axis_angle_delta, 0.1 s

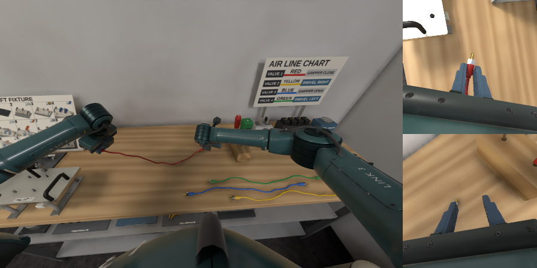R 595 -23 92, 59 -18 -79, -29 -96 0, 47. L 466 431 164, 15 48 -86, 97 -26 3, 14. Base. Camera 114 4 562, 76 4 -65, 5 -100 0

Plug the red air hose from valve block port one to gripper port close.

right position: 2.0 3.5 -1.1; rotation: -0.01 0.06 -1.00 4.9
left position: 0.0 0.0 0.0; rotation: -0.95 -0.08 -0.31 0.1; gripper: 0.0
